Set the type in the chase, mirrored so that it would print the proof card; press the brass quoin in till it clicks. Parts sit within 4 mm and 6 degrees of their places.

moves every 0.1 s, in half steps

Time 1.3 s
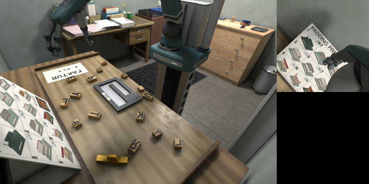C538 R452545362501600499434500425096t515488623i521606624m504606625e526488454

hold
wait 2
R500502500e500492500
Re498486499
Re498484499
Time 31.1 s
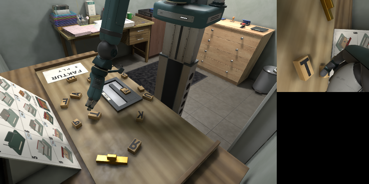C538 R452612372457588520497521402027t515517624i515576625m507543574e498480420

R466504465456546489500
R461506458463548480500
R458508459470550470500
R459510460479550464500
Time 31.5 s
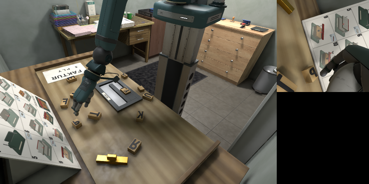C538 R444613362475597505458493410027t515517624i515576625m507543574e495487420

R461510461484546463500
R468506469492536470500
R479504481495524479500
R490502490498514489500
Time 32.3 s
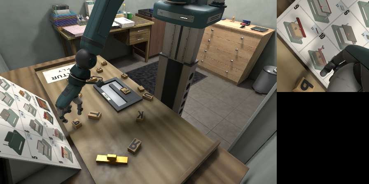C538 R438615355500600501432501426027t515517624i515576625m507543574e493495421

R511538498497500501500
R511544495t500505500i500494500
R508538496t500505500i500494500
R504522498t500504500i500494500
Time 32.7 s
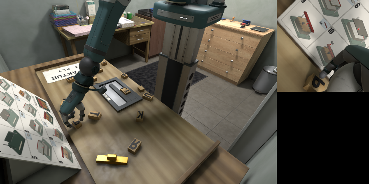C538 R440624355500600500432500426019t515523625i515569626m507543574e494503420

R500506500t500504500i500494500
Rt500505500i501494500
Rt500505500i501494500
Rt500502499i500497499
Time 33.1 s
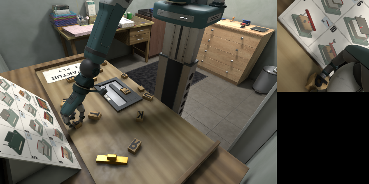C538 R440624355500600499432500426013t515526625i515565626m507543574e494503420

Rt500505498i500494498m500500498
Rt500507498i501493497m500500497
Rt500508498i501493498
Rm500500497
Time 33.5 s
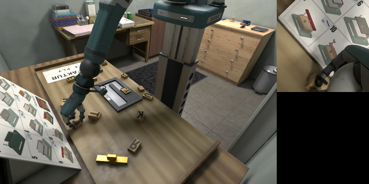C538 R440625355500600499432500426012t515526624i515563625m507544572e494503420

R500500500498502499500m500500497
R499500502493510495500m500500497
R498500503488522489500
R498500503483532486500t501507499m500500497
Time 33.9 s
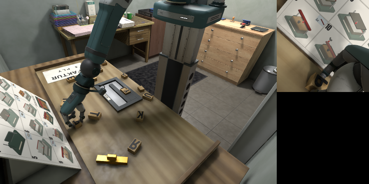C538 R440625355505600493425499434012t515527624i515563625m507544569e493503420

R497502505478536483500
R498502506475538483500
R500502507474538485500m500500497
R498502506473536486500
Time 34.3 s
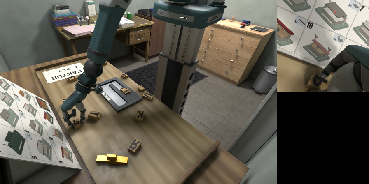C538 R440625355512595472409499458012t515527624i515564625m507544565e492503421

R500502507470534487500
R500504507468532490500
R501504506467530492500
R501504506468526493500
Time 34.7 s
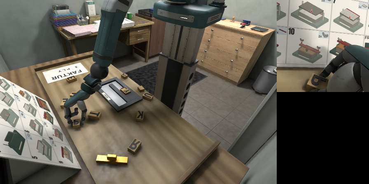C538 R440625355509585448402499481012t515527624i515563625m507544564e492505422

R501502506475520495500
R501502503487510498500
hold
hold
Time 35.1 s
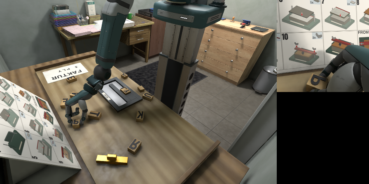C538 R440625355507580440401499487012t515527624i515563625m507544564e492506422

R500500500500500500500
Rt501505499i501495499
Rt500502500i500498500
R500498500t500499500i500501500
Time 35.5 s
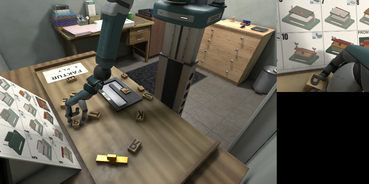C538 R440625356507580440401499487013t515526625i515564626m507544564e492506422

Rt500497500i500503500
R500496500t500495500i500505500
R500494500t500486500i500516500m500499503
R500488500t500490500i500513500m500500506
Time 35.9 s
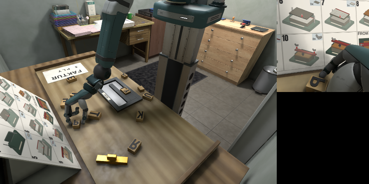C538 R440624355507580440401499487026t515518625i515574626m507543566e492506422

R502472501502498501500m500499507
R501454498504494505500m499500506
R501448496514482515500m499500504
R502452494526470525500m500501503
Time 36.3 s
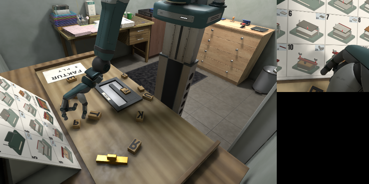C538 R440615355506584447403493478032t515514625i515580626m506543573e492497422

R502466494532462531500
R505482493534458535500
R505490493534456535500
R505492493534456535500
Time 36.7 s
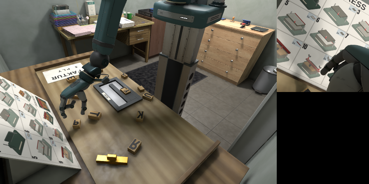C538 R440611355495595470419479446033t515514625i515580626m507544574e493491421

R505494493534456535500
R506498495533456537500
R506500495533456537500
R506504495533456537500
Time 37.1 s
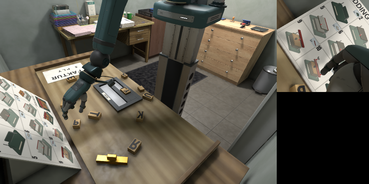C538 R440611355475596489448477418033t515514625i515580626m507544574e495490420

R506506495533456537500
R507510497533456537500
R507512497533456537500
R508514498531458536500
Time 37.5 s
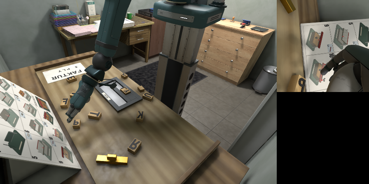C538 R440612355453588499479488403033t515514625i515580626m507544574e497492418

R506512499524466529500
R503510499517476521500
R502506501509488511500
hold
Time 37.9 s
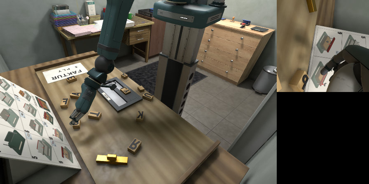C538 R441614355440580500499500400033t515514625i515580626m507544574e497493417

hold
hold
R498518499t500505500i500495500
R498536496501500498500
R499540497t500505500i500495500
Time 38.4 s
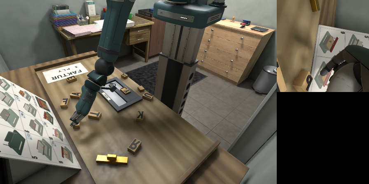C538 R441617354440580501499500400030t515516625i515577626m507544574e497497417

R501534498t500504500i500494500
R500520500t500504500i500494500
Rt500504500i500494500
R500500500t500505500i500494500
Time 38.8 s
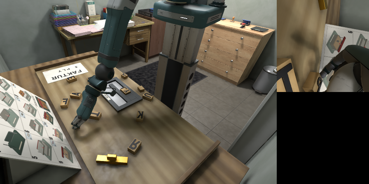C538 R441623354440580501499500400021t516521625i515570626m507544574e497502417

Rt500505500i500494500
Rt500503499i501496499
Rt500506499i501493498m500500497
hold
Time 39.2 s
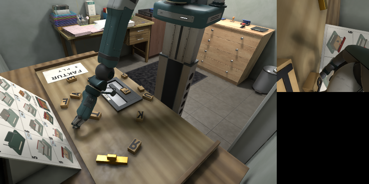C538 R441623354440580501499500400019t515522625i515568626m507544574e497502417

Rt500509498i500492498m500500497
Rm500500497
R500498500498502499500
R498498499498508489500m500500497
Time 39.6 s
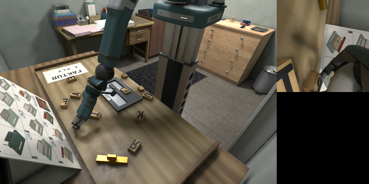C538 R441623354440580501498500400018t515523624i515568625m507544570e497502417

R496498499499518477500
R494498498497526469500t501508499m500500497
R494498498495532465500
R494498498494534467500m500500497
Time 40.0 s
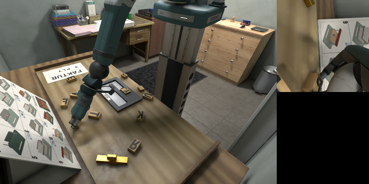C538 R440623354459591508480500402018t515523624i515568625m507544567e496501418

R494498498491536467500
R494498501490538469500
R494500501488540472500
R494500501485540473500
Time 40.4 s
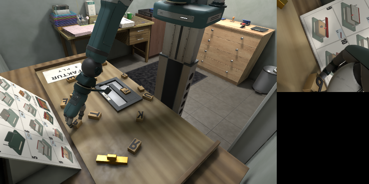C538 R440622354484598508454500411018t515523624i515568625m507544565e495502419

R495500504484542474500
R495500504481540478500
R495500504480540479500
R498496503482538480500
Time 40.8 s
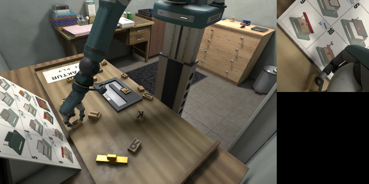C538 R440622354501600499432500427018t515523624i515568625m507544565e494502420

R500484507480534486500
R510458521476520503500
R522440542474506521500
R538454565466500535500
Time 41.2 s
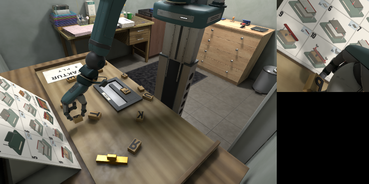C538 R442615358500598479419488443018t516523625i515568625m507544565e493491421

R550478586462500544500
R561494605466500542500
R571498616475502536500
R573500620489502524500
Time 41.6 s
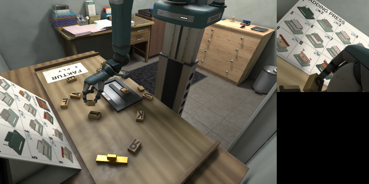C538 R453611379473586457428452450018t516523625i515568625m507544565e491492423

R573500620502504511500
R572504617515504496500t499507499
R568508612525504485500
R565510603530504477500
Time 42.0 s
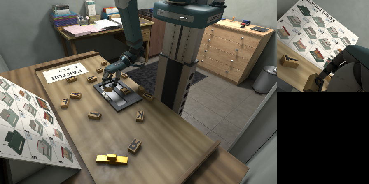C538 R468611404472589465426457449018t515523625i515568625m507544565e488490427

R556510592533504474500
R543510568527502478500
R527508545520502482500
R513504523
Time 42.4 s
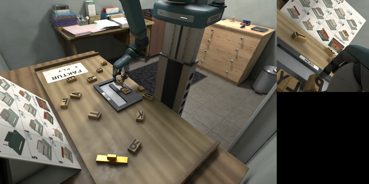C538 R479613420487598482419479445018t515523625i515568625m507544565e486483431

R504502508505500496500
hold
R498500499
hold
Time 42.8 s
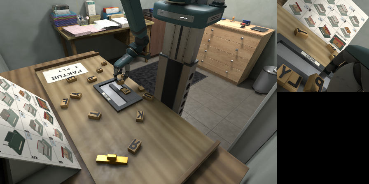C538 R479613421488598484419481444018t515523625i515568625m507544565e486483432

R494510501499504497500
R491518503498506496500
R493520503
R499518502
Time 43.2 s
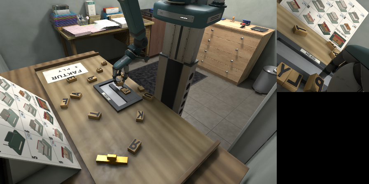C538 R478616421490598484417482447018t515523625i515568625m507544565e485485432

R503512502
R505504506t501508499
R504502505502500497500
R502502501503500495500
